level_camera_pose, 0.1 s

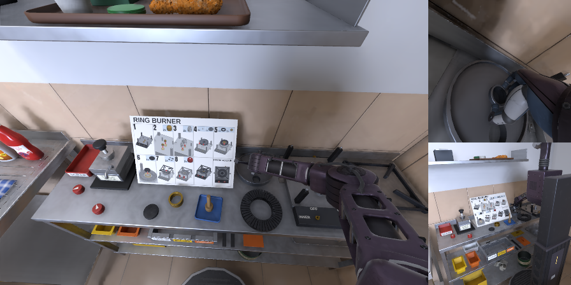R 188 658 434, 0 100 1, 48 -1 88, 22, tips 14 17 92, 13 67 91, 6 38 53, -9 36 47, -18 35 43. Base. Camera 676, 0 74 67, 100 0 0
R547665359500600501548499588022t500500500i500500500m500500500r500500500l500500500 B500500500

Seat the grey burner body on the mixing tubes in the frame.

R547665358500600501548499588027t500496500i500504502
